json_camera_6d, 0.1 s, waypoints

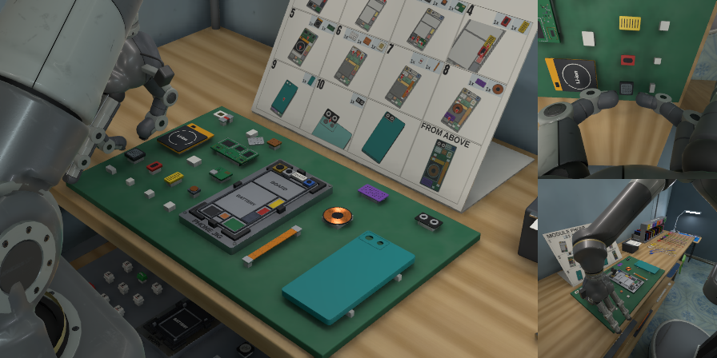R -204 -56 1260, 2 83 55, -71 40 -58, 23, tips 0 -25 158, 30 125 157, 0 22 160, -30 125 157. Base. Camera 692, -2 -83 -55
{"arm": {"position": [-0.204, -0.056, 1.260], "rotation": [0.702, 0.380, -0.602, -0.711, 0.401, -0.577], "gripper": 0.023, "thumb": [0.000, -0.025, 0.158], "index": [0.030, 0.125, 0.157], "middle": [0.000, 0.022, 0.160], "ring": [-0.030, 0.125, 0.157]}, "base": [0.000, 0.000, 0.000]}

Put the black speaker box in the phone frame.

{"arm": {"position": [-0.203, -0.041, 1.270], "rotation": [0.707, 0.383, -0.594, -0.707, 0.404, -0.581], "gripper": 0.023, "thumb": [0.000, -0.025, 0.158], "index": [0.030, 0.125, 0.157], "middle": [0.000, 0.022, 0.160], "ring": [-0.030, 0.125, 0.157]}, "base": [0.000, 0.000, 0.001]}
